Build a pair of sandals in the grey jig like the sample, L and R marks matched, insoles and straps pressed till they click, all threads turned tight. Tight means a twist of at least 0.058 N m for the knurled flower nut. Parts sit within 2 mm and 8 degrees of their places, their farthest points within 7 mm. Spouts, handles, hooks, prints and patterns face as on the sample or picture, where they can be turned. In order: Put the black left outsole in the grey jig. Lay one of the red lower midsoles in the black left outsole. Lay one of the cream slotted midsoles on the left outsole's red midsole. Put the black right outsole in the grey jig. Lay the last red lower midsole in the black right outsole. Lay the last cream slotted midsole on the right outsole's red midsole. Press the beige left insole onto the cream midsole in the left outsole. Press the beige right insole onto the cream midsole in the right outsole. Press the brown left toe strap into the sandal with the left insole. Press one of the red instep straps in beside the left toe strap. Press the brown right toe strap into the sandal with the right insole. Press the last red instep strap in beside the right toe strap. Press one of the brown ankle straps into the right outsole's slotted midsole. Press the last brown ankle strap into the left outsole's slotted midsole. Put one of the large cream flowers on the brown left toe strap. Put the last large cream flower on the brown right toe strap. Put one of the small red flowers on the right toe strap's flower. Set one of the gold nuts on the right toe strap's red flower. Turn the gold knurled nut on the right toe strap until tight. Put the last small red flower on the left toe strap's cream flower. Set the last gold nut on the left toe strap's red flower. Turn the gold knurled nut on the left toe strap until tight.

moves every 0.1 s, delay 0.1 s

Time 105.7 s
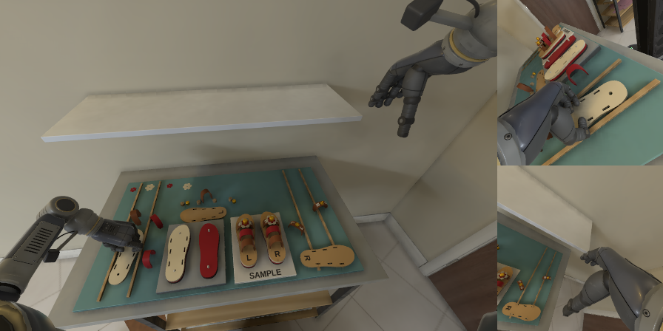C543 R568545340500600500506500600096t515488623i521606624m504606625r487607622l472604602e609552285 L398662323500600500400500500014t517474606i518433607m506456574r490460566l479461559e383602253

L502502482500499500500
L502502482
L502502482500499500500i499498502
L502502482
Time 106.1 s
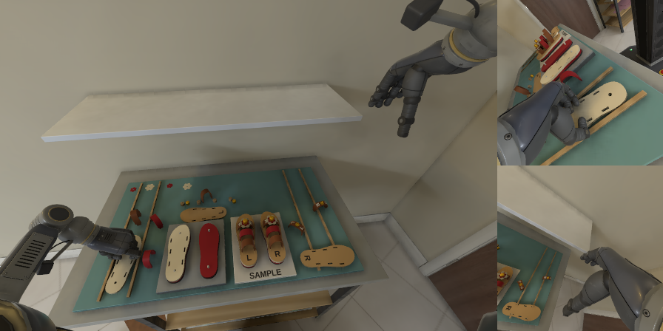C543 R568545340500600500506500600096t515488623i521606624m504606625r487607622l472604602e610552285 L399662316500600500400500499014t517474606i517433607m506456574r490460566l479461559e384604245

L502502482499499500500
L502502482499498500500
L501502482
L501502482500499501500i499498502
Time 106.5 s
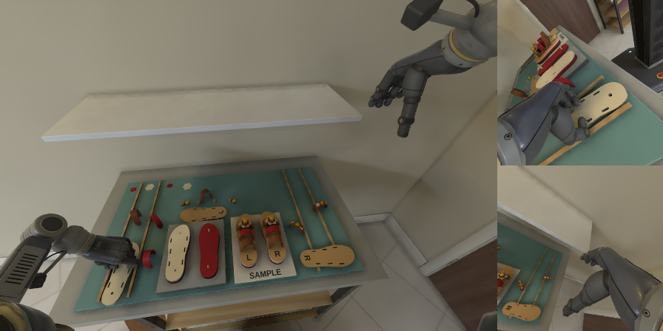C543 R568545340500600500506500600096t515488623i521606624m504606625r487607622l472604602e610552285 L399662310500600500400500496014t517474606i517433607m506456574r490460566l479461559e386605238

L502502482
L502502482500499500500
L502502482i499497502
L502502483500499500500
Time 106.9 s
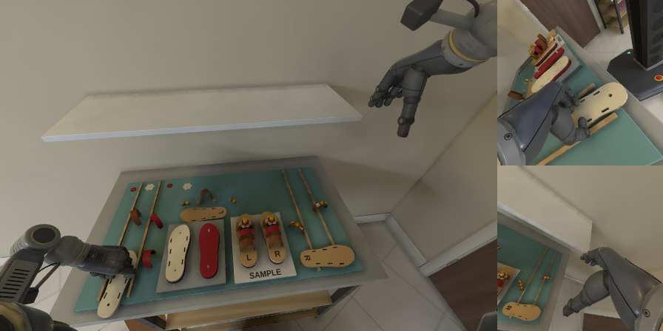C543 R568545340500600500506500600096t515488623i521606624m504606625r487607622l472604602e610552285 L400662303500600500400500495014t517474606i517433607m506456574r490460566l479461559e389607231

L502502483
L502502483500499500500
L501502481499498500500
L501502485
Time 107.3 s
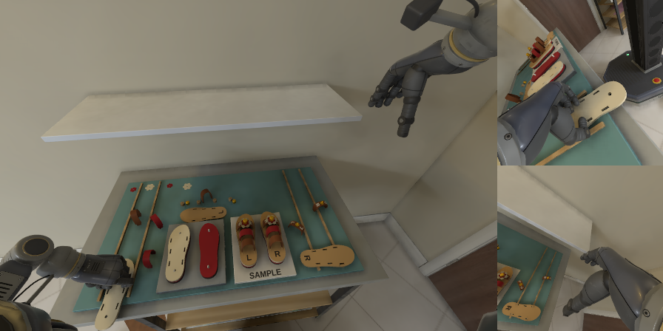C543 R568545340500600500506500600096t515488623i521606624m504606625r487607622l472604602e610552285 L401662296500600500400500494015t517474607i517432607m506456574r490460566l479461559e381593225

L501502490i499498502
L500502494
L500502496
hold
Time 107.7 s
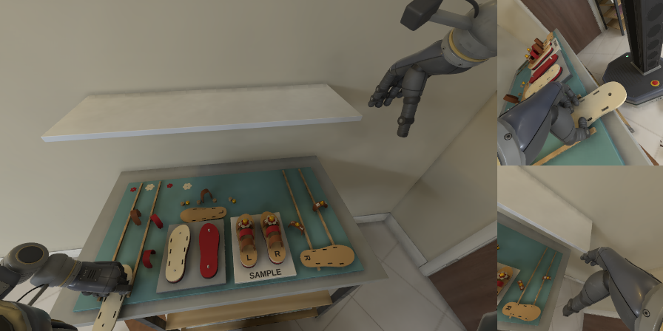C543 R568545340500600500506500600096t515488623i521606624m504606625r487607622l472604602e610552285 L401662292500600500400500492015t517474607i517432608m506456574r490460566l479461559e377582224

L500502498500500501500
hold
L500500499500500500500
L500499499e497493502
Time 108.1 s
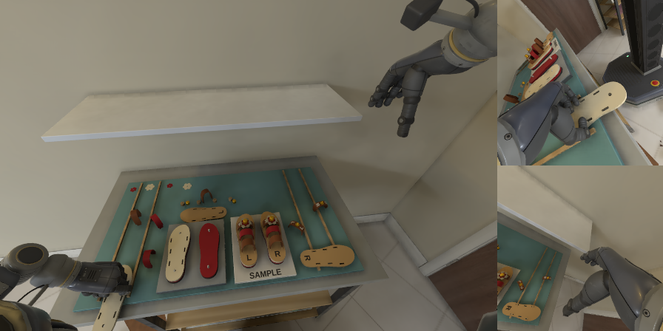C543 R568545340500600500506500600096t515488623i521606624m504606625r487607622l472604602e610552285 L402662292500600500400500492015t517474607i517432607m506456574r490460566l479461559e377582224

L500498498t499501500i499497502e494484505
L500494495500500501500t499509501i498487501e493477503
L500489492t497516508i497476510e494474501
L500486490t498515510i499485509e495470499
